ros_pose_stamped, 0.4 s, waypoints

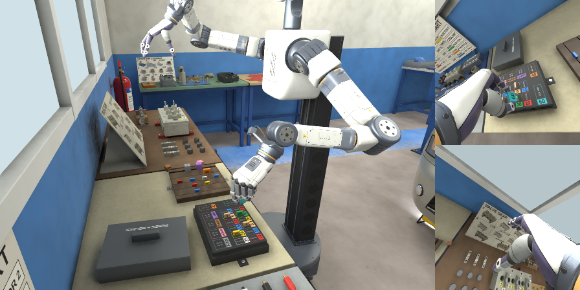R 595 -63 1261, 0 0 -100, 100 0 0, 96, tips 15 -12 123, 21 106 124, 4 106 125, -13 107 122, -28 104 102. L 383 493 895, 5 -3 -100, -92 -38 -3, 13, tips 15 -26 124, 15 -64 125, 7 -44 63, -10 -42 56, -22 -42 51. Base. Camera 579 1133 1352, -17 -90 -39, -98 19 0
right_pose: {position: {x: 0.5954, y: -0.0629, z: 1.2611}, orientation: {x: 0.707, y: 0.707, z: 0.000, w: 0.000}}
right_gripper: {position: 0.0960}
right_thumb: {thumb_x: 0.0150, thumb_y: -0.0120, thumb_z: 0.1231}
right_index: {index_x: 0.0211, index_y: 0.1056, index_z: 0.1242}
right_middle: {middle_x: 0.0040, middle_y: 0.1063, middle_z: 0.1253}
right_ring: {ring_x: -0.0125, ring_y: 0.1067, ring_z: 0.1216}
right_little: {little_x: -0.0281, little_y: 0.1044, little_z: 0.1022}
left_pose: {position: {x: 0.3826, y: 0.4931, z: 0.8952}, orientation: {x: -0.831, y: 0.555, z: -0.027, w: 0.001}}
left_gripper: {position: 0.0131}
left_thumb: {thumb_x: 0.0151, thumb_y: -0.0263, thumb_z: 0.1241}
left_index: {index_x: 0.0150, index_y: -0.0643, index_z: 0.1255}
left_middle: {middle_x: 0.0069, middle_y: -0.0444, middle_z: 0.0630}
left_ring: {ring_x: -0.0104, ring_y: -0.0420, ring_z: 0.0563}
left_little: {little_x: -0.0219, little_y: -0.0419, little_z: 0.0508}
base: {forward: 0.0000, left: 0.0000, turn_left: 0.000}

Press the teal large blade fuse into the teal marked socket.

right_pose: {position: {x: 0.5954, y: -0.0630, z: 1.2611}, orientation: {x: 0.707, y: 0.707, z: 0.000, w: 0.000}}
right_thumb: {thumb_x: 0.0149, thumb_y: -0.0120, thumb_z: 0.1231}
left_pose: {position: {x: 0.4000, y: 0.4382, z: 0.8923}, orientation: {x: -0.754, y: 0.629, z: 0.130, w: 0.136}}
left_gripper: {position: 0.0000}
left_thumb: {thumb_x: 0.0169, thumb_y: -0.0475, thumb_z: 0.1173}
left_index: {index_x: 0.0183, index_y: -0.0431, index_z: 0.1182}
left_middle: {middle_x: 0.0069, middle_y: -0.0445, middle_z: 0.0629}
left_ring: {ring_x: -0.0097, ring_y: -0.0414, ring_z: 0.0568}
left_little: {little_x: -0.0213, little_y: -0.0413, little_z: 0.0508}
base: {forward: -0.0001, left: 0.0009, turn_left: 0.001}
